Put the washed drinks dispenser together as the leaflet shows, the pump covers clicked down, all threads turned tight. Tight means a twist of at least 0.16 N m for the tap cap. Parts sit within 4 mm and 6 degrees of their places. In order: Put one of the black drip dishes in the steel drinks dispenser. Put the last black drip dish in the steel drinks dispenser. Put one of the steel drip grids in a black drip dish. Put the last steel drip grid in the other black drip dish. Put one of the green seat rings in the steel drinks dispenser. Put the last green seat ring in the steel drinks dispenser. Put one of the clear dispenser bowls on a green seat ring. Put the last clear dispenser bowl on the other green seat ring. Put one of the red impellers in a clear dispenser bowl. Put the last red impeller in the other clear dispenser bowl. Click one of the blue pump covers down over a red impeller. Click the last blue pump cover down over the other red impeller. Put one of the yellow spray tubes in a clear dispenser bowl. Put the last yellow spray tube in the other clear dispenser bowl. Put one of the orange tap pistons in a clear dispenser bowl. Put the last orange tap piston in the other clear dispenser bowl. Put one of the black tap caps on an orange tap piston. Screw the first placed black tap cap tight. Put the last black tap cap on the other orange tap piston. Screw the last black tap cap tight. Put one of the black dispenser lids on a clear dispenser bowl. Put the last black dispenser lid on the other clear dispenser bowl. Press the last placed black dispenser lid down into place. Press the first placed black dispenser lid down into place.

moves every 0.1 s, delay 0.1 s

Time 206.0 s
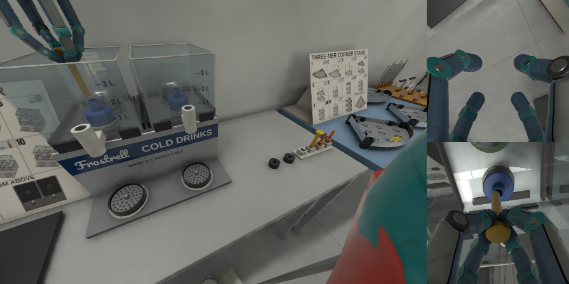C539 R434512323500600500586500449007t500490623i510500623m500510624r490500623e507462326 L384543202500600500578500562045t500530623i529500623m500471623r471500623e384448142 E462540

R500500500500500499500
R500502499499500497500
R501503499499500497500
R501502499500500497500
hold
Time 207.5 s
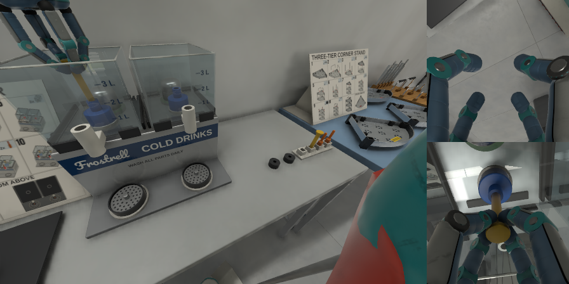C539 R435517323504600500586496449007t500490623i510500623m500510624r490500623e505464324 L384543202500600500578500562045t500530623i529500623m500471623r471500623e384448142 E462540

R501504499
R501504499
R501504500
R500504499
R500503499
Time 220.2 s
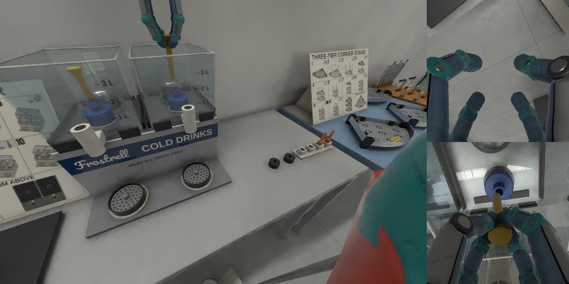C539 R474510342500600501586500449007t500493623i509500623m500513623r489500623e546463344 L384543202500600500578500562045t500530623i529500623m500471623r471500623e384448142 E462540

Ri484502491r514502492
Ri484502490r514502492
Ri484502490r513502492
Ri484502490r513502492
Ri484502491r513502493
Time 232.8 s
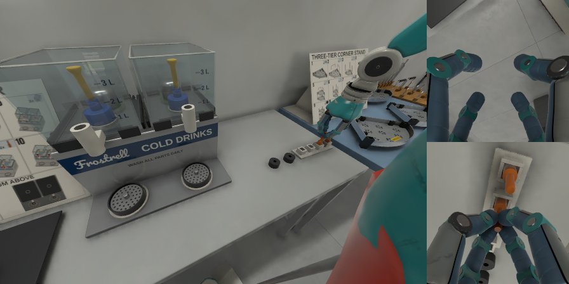C539 R594574350496600506481505402006t500490624i509500624m500510624r491500624e618458317 L384542202500600500578500562045t500530623i529500623m500471623r471500623e384448142 E462540

Rt500510495i489500493m500486492r513500492
Rt500511494i487500492m500485491r514500491
Rt500510495r514500492
hold
hold
R500489500
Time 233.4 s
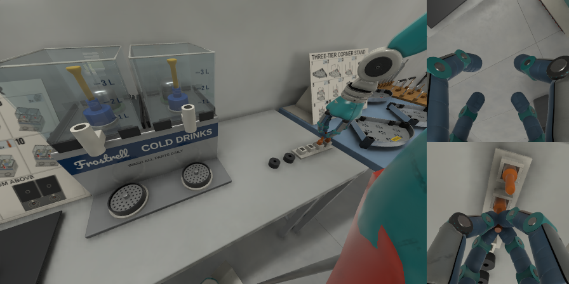C539 R594574350496600506481505402003t500492623i509500623m500509623r492500623e618458317 L384542202500600500578500562045t500530623i529500623m500471623r471500623e384448142 E462540

R499478499
R495468499
R489462498500501500500
R478459497
R469460495500502500500
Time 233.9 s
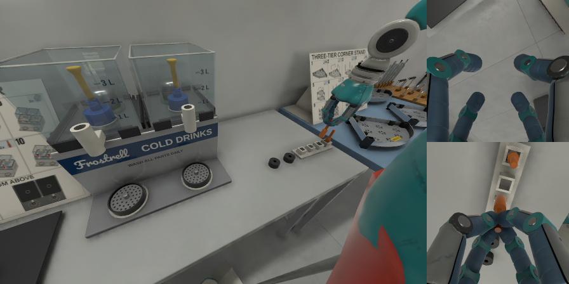C539 R591560350496600506481505402003t500492623i509500623m500509623r492500623e619449312 L384542202500600500578500562045t500530623i529500623m500471623r471500623e384448142 E462540

R462462494
R459465493499502500500
R457468493
R456470493500502500500
R455472492
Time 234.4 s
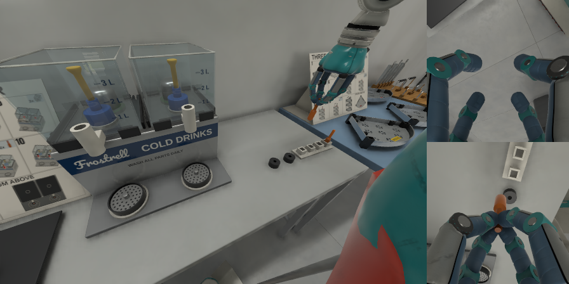C539 R570541346497600506478505403003t500492623i509500623m500509623r492500623e619443309 L384542202500600500578500562045t500530623i529500623m500471623r471500623e384448142 E462540

R454473492500502500500
R454475491
R454476489499501500500
R453477488499502501500e479516528
R452478487
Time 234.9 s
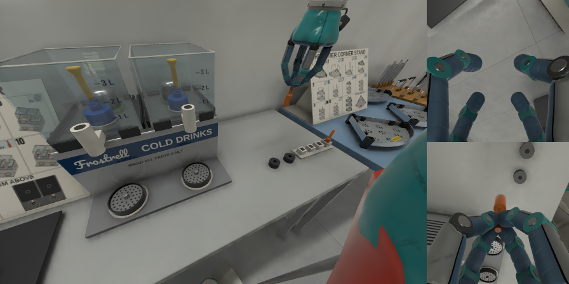C539 R545527341497600506475505403003t500492623i509500623m500509623r492500623e614450318 L384542202500600500578500562045t500530623i529500623m500471623r471500623e384448142 E462540

R452480485500501500500
R452483483500502500500
R452484481500502500500
R452486479500502500500
R453489478
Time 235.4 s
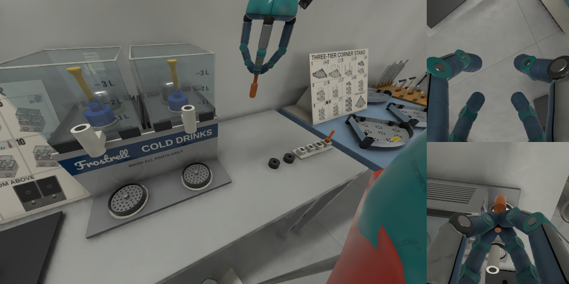C539 R519518332497600506471505404003t500492623i509500623m500509623r492500623e595460335 L384543202500600500578500562045t500530623i529500623m500471623r471500623e384448142 E462540

R453491477500502500500e444506519
R453492476e443504515
R453492476500501501500
R452493477500502501500
R453496477
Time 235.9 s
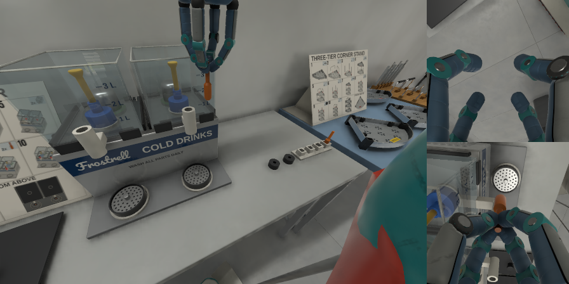C539 R493515320497600506469505405003t500492623i509500623m500509623r492500623e565465344 L384544202500600500578500562045t500530623i529500623m500471623r471500623e384448143 E462540

R452495477500502500500
R452495478
R451496479500501501500
R451497479500501501500
R451498479500502501500
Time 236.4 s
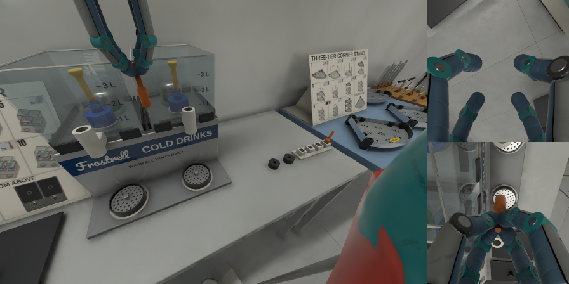C539 R467513308497600506466505406003t500492623i509500623m500509623r492500623e534466341 L384543202500600500578500562045t500530623i529500623m500471623r471500623e384448143 E462540

R454499480
R461500484
R470501487e472497483
R483506493
R494510497
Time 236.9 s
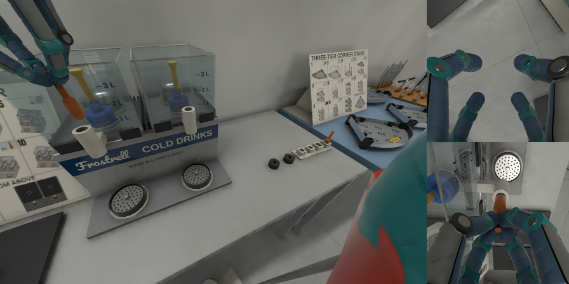C539 R446514300498600506464505407003t500492623i509500623m500509623r492500623e513466330 L384543202500600500578500562045t500530623i529500623m500471623r471500623e384448143 E462540

R500508499
hold
hold
hold
hold
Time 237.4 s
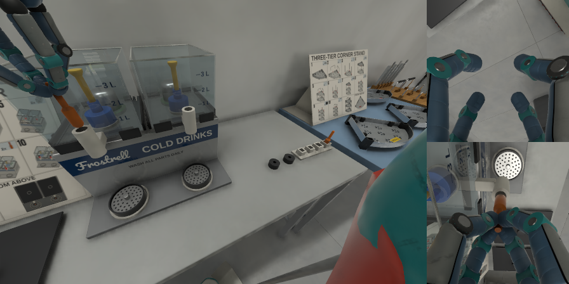C539 R445517299497600506464504407003t500492623i509500623m500509623r492500623e511467329 L384543202500600500578500562045t500530623i529500623m500471623r471500623e384448143 E462540

hold
hold
hold
R500500500500500499500
R500501500
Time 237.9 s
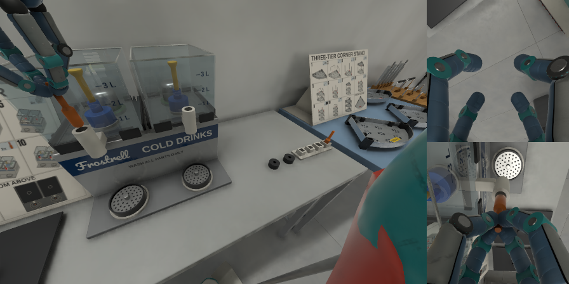C539 R445517299497600506464504407003t500492623i509500623m500509623r492500623e511467329 L384543202500600500578500562045t500530623i529500623m500471623r471500623e384448143 E462540

R500501499500500499500
hold
hold
hold
R500499499
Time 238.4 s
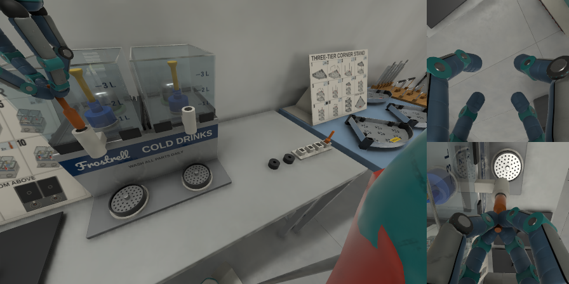C539 R445518299498600506464505407003t500492623i509500623m500509623r492500623e511467329 L384543202500600500578500562045t500530623i529500623m500471623r471500623e384448143 E462540

R499501499
R500503499
R500504499m500486493r513500493
R500504499
R501504499
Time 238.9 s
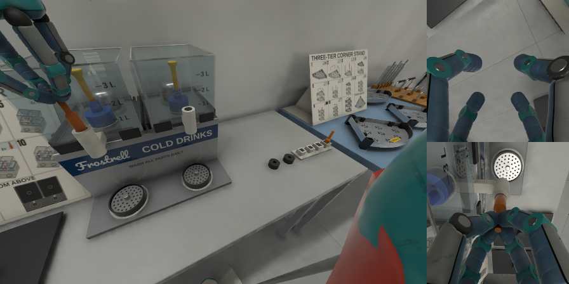C539 R445519299498600506464505407003t500492623i509500623m500509624r492500623e510468329 L384543202500600500578500562045t500530623i529500623m500471623r471500623e384448143 E462540

R501504500
R501504500
R500505500
R500505499
R501504499
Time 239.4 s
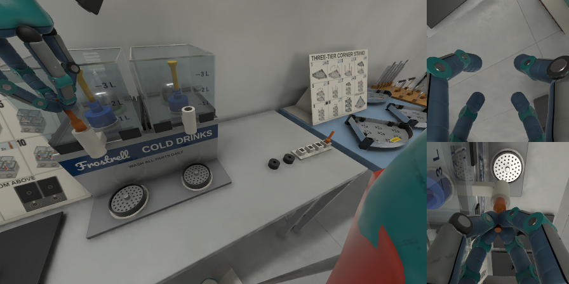C539 R445523299498600506464505407003t500492623i509500623m500509624r492500623e510470329 L384543202500600500578500562045t500530623i529500623m500471623r471500623e384448143 E462540

R501504499
R501504500
R500504500
R500504500
R501504499
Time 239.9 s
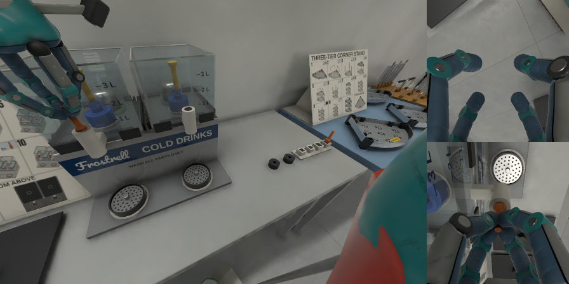C539 R445525299498600506464505407003t500492623i509500623m500509624r492500623e510472329 L384543202500600500578500562045t500530623i529500623m500471623r471500623e384448143 E462540

R501504499
R500504499
R500504499
R501504500
R501504500
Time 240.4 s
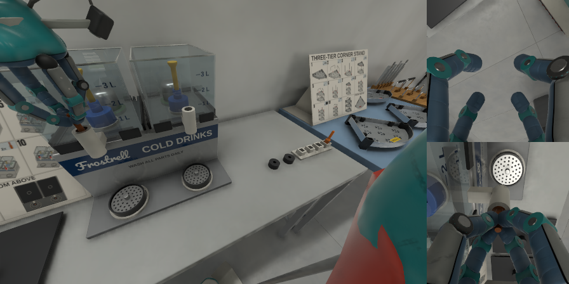C539 R445528299498600506464505407003t500492623i509500623m500509624r492500623e510473328 L384543202500600500578500562045t500530623i529500623m500471623r471500623e384448143 E462540

R501504499
R500504499
R500504499
R501503500
hold
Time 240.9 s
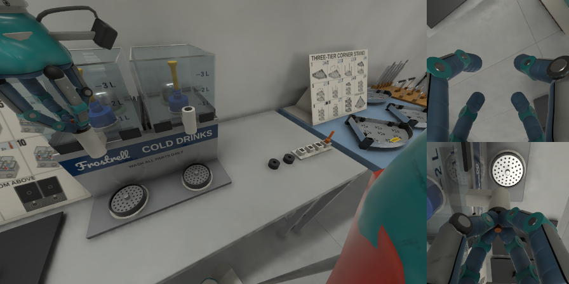C539 R444531299498600506464505407003t500492623i508500622m500509624r492500623e510475328 L384543202500600500578500562045t500530623i529500623m500471623r471500623e384448143 E462540

R501499500
R500498499
R500499499
hold
hold
hold
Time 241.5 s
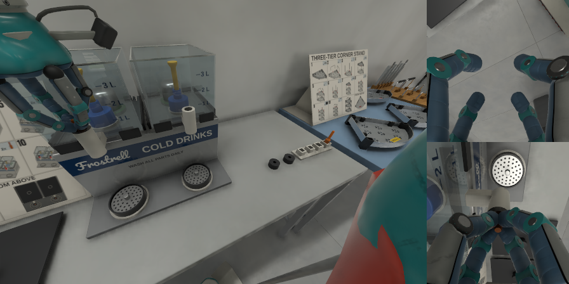C539 R445531299498600506464505407003t500492623i508500622m500509624r492500623e510475328 L384543202500600500578500562045t500530623i529500623m500471623r471500623e384448143 E462540

Rt500505497i494500496m500492496r507500496
Rt500499500i499500500m500499500r501500500
Rt500498500i501500500m500502500r498500500
Rt500498500i502500500m500503500r497500500
Rt500497500i504500500m500504500r496500500
Rt500493500i508500500m500508500r493500500
Ri506500500m500506499
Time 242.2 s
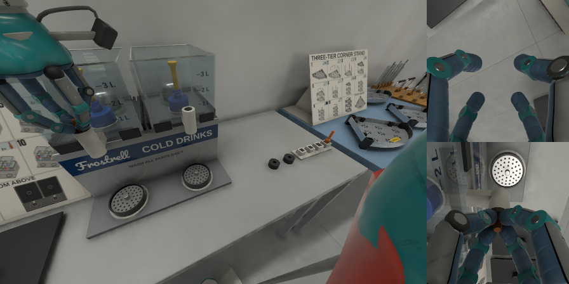C539 R445531299498600506464505407010t500488624i512500623m500512624r488500624e511475328 L384543202500600500578500562045t500530623i529500623m500471623r471500623e384448143 E462540

Ri503500500
hold
hold
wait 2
R501488500
R502476500t500498499i502500500m500501500r498500499
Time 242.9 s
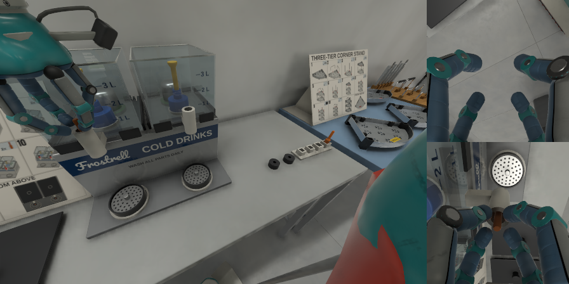C539 R445531299499600506464505407021t500483623i516500623m500517623r483500624e510475328 L384543202500600500578500562045t500530623i529500623m500471623r471500623e384448143 E462540

R509467503
R519464507t500499500m500501500
R532469513r499500500
R543477517
R549485519
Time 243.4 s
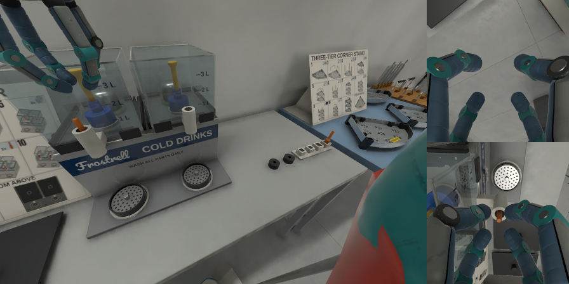C539 R455515303498600506464505407023t500482623i518500623m500518623r481500623e517467333 L384543202500600500578500562045t500530623i529500623m500471623r471500623e384448143 E462540

R551491519
R552495520
R551497521
R551500521
R551502521e560495505
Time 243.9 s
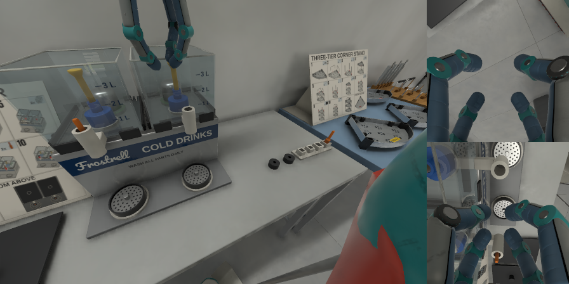C539 R482511315498600506464505407023t500482623i518500623m500518623r481500623e544465344 L384543202500600500578500562045t500530623i529500623m500471623r471500623e384448143 E462540

R551504522
R551506523
R550508523
R549509523
R549510523500500500500
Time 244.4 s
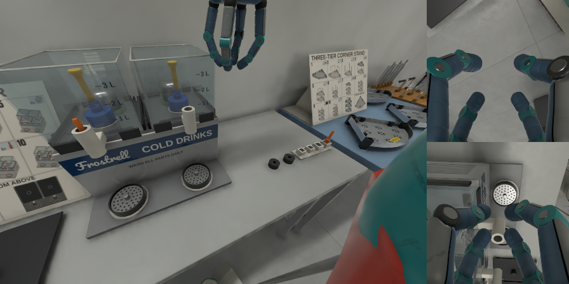C539 R511516328498600506464505407023t500482623i518500623m500518623r481500623e584463340 L384543202500600500578500562045t500530623i529500623m500471623r471500623e384448142 E462540

R549512522
R549515521
R548517520
R548519518500500500500
R549520517
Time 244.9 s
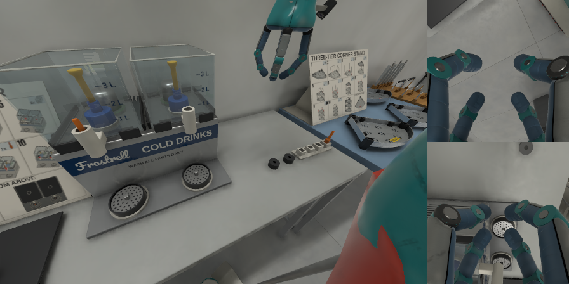C539 R538525340498600506465504407023t500482623i518500623m500518623r481500623e609455325 L384543202500600500578500562045t500530623i529500623m500471623r471500623e384448143 E462540

R549521515
R548523514
R548524513
R547525511
R547526510
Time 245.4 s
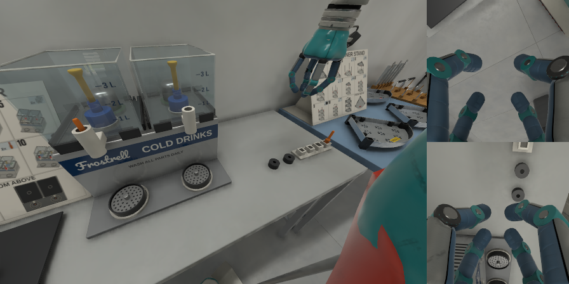C539 R561537347498600506465504407023t500482623i518500623m500518623r481500623e617447314 L384543202500600500578500562045t500530623i529500623m500471623r471500623e384448143 E462540

R547526509
R547527509501500500500
R547528509
R547528509
R546528508
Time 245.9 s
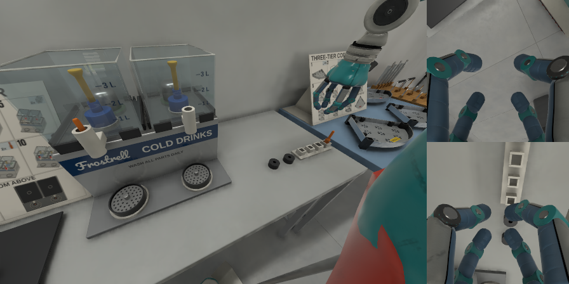C539 R589554353497600506465505407023t500482623i518500623m500518623r481500623e619446311 L384543202500600500578500562045t500530623i529500623m500471623r471500623e384448143 E462540

R543527507
R537524507
R524520505
R512515502
R505508500
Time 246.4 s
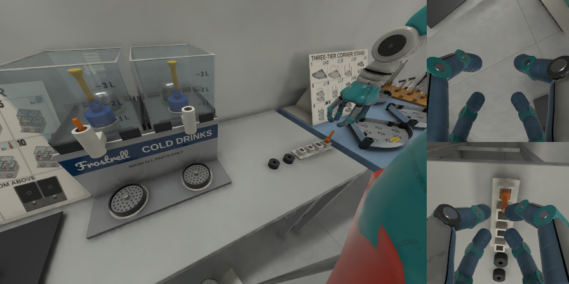C539 R604566355497600506465504407023t500482623i518500623m500518623r481500623e619451313 L384543202500600500578500562045t500530623i529500623m500471623r471500623e384448143 E462540

hold
R500499500
hold
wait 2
R499499500
hold
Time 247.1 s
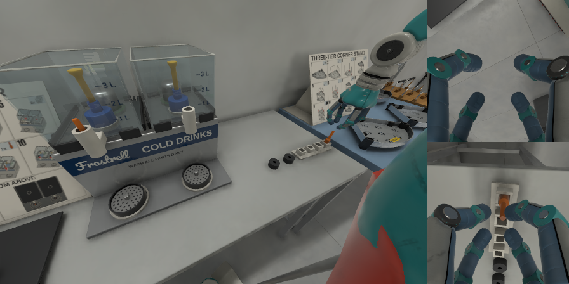C539 R605567356497600506465505407023t500482623i518500623m500518623r481500623e619453314 L384543202500600500578500562045t500530623i529500623m500471623r471500623e384448143 E462540

hold
hold
R497506496
R495513493
R497517494500501500500
R499516498
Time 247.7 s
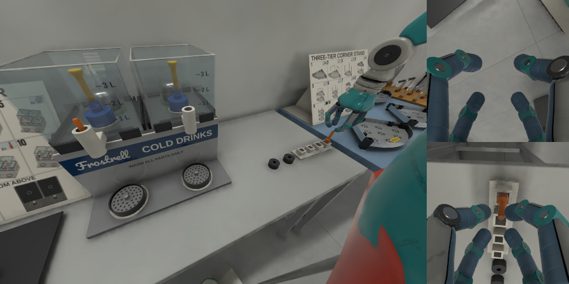C539 R604570354497600506465505407023t500482623i518500623m500518623r481500623e619455315 L384543202500600500578500562045t500530623i529500623m500471623r471500623e384448143 E462540

R500510499
R500503499
hold
Rt500504500i497500500m500496500r503500500
Rt500505500i496500500m500495500r504500500
Rt500505500i496500500m500495500
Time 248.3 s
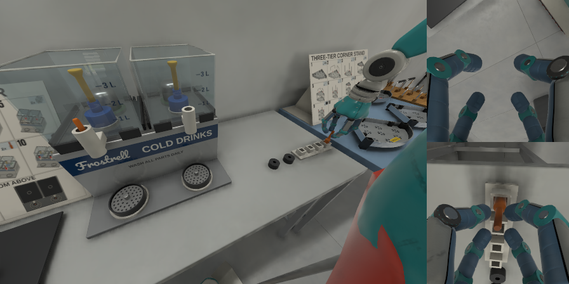C539 R603575354497600506464505407022t500482623i518500623m500518623r482500623e618459317 L384543202500600500578500562045t500530623i529500623m500471623r471500623e384448143 E462540

Rt500505500i495500500m500495500r504500500
Rt500505500i495500500m500495500r504500500
Rt500505500i495500500m500495500r504500500
Rt500505500i495500500m500494500r504500500
Ri495500500m500494500r504500500
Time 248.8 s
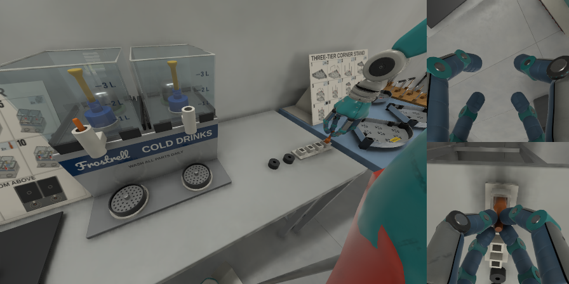C539 R603575354497600506464505407007t500491623i511500623m500511624r487500623e618459316 L384543202500600500578500562045t500530623i529500623m500471623r471500623e384448143 E462540

Rt500500499i499500500m500499499r505500500
Ri500500499r505500500
Rt500503499i497500499m500495498r501500500
Rt500507497i491500496m500490496r505500497
Rt500509496i487500494m500486494r508500494
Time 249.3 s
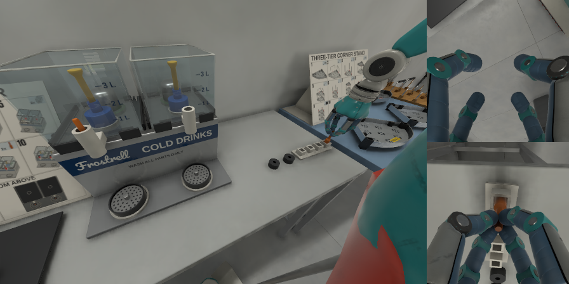C539 R603575354497600506464505407005t500491624i510500624m500510624r491500624e618459316 L384543202500600500578500562045t500530623i529500623m500471623r471500623e384448143 E462540

Rr509500494
Ri489500494
Rt500509496m500487493
Rr509500495
Ri489500494
Rt500509495i488500494r510500495
R500497500i488500493m500486492r510500494
R500489500
